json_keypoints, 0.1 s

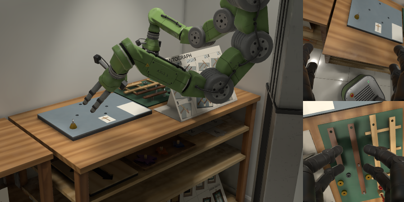R 470 -510 174, 16 2 -99, 64 -77 8, 33, tips 18 -25 146, 18 24 146, -18 24 146, -18 -24 146. L 521 193 291, 41 -55 -73, -52 -80 31, 126, tips 18 74 147, 18 -74 147, -18 -74 147, -18 74 147. Base. Camera 205 1494 809, 11 -92 -38, -99 -13 2
{"right": {"points": [451.3, -513.2, 292.3, 453.2, -490.2, 171.6, 487.0, -530.8, 176.0], "thumb": [18.4, -24.6, 146.3], "index": [18.4, 24.3, 146.3], "middle": [-18.4, 24.3, 146.3], "ring": [-18.4, -24.4, 146.3]}, "left": {"points": [472.2, 258.5, 379.0, 483.4, 134.3, 314.3, 558.9, 250.8, 268.7], "thumb": [18.4, 74.0, 146.6], "index": [18.4, -74.1, 146.5], "middle": [-18.4, -74.1, 146.5], "ring": [-18.4, 74.1, 146.5]}, "base": [0.0, 0.0, 0.000]}

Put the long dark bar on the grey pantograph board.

{"right": {"points": [436.6, -546.7, 275.1, 429.1, -526.2, 154.1, 466.2, -564.9, 157.2], "thumb": [18.4, -24.3, 146.4], "index": [18.4, 25.0, 146.4], "middle": [-18.4, 25.0, 146.4], "ring": [-18.4, -25.0, 146.4]}, "left": {"points": [472.2, 258.5, 379.1, 483.5, 134.3, 314.3, 559.0, 250.8, 268.9]}, "base": [-0.1, 0.0, 0.000]}
